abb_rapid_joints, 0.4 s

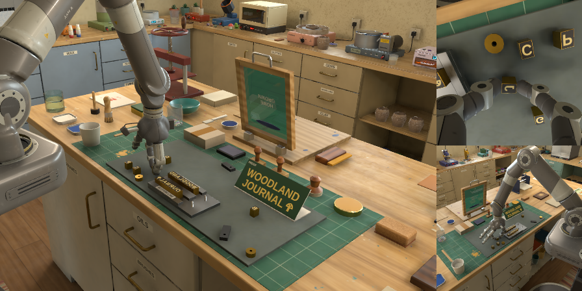R joints -6 44 0 111 0 28 -69, 561 59 41, 2 5 -100, 49 87 5, 18, tips 0 -22 176, 30 125 157, 0 20 178, -30 124 157. Torso joints 877. Base. Camera -332 -832 693, 74 53 -42, 59 -81 2
MoveAbsJ [-5.6,43.5,-0.4,111.4,0.5,27.6,-69.2], vmax, fine, tool0;
g_MoveTo 18.4;
Set_thumb [0.0,-22.0,175.8];
Set_index [30.3,124.7,157.0];
Set_middle [0.0,19.7,178.2];
Set_ring [-30.3,124.4,157.0];
Set_torso [877.4];
Set_base [0.0,0.0,0.0];

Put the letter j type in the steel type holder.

MoveAbsJ [-5.6,43.2,-0.5,111.5,0.4,27.8,-69.2], vmax, fine, tool0;
g_MoveTo 0.9;
Set_thumb [0.0,-8.4,170.6];
Set_index [30.3,115.7,164.2];
Set_middle [0.0,-1.5,169.3];
Set_ring [-30.3,116.0,163.9];
